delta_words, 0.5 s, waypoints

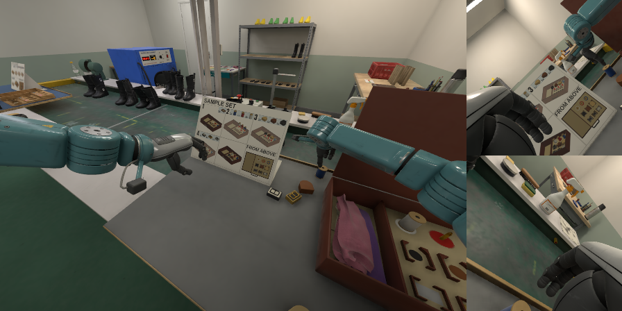R 370 399 495, 20 98 0, 72 -14 68, 47, tips 15 16 125, 21 78 125, 4 78 125. L -108 286 340, 28 91 31, -62 42 -66, 41, tips 15 -19 124, 21 -75 125, 4 -75 125. Base. Head 0 37. Camera 490, 0 60 80, 100 0 0

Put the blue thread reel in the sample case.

R right 6 down 1 away 1 tipnear 1 cw 4 open 1t500501500i500499500m500498500 L tipaway 0 open 1t500498500i500501500m500500500 B500500500 E500500
